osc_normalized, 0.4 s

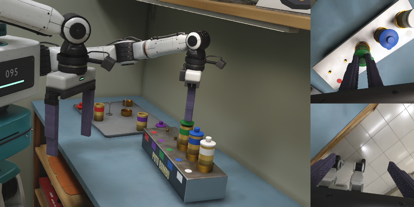R 424 -121 260, 0 0 -100, 0 -100 0, 128. L 558 386 204, 0 0 -100, 23 -97 0, 16. Base. Camera 911 -870 637, -34 89 -29, 92 38 9

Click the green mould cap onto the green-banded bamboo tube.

[0.000, 0.000, 0.000, 0.000, 0.000, 0.000, -1.00, 0.000, 0.000, -0.089, 0.000, 0.000, 0.000, 0.99, 0.000, 0.000, 0.000]
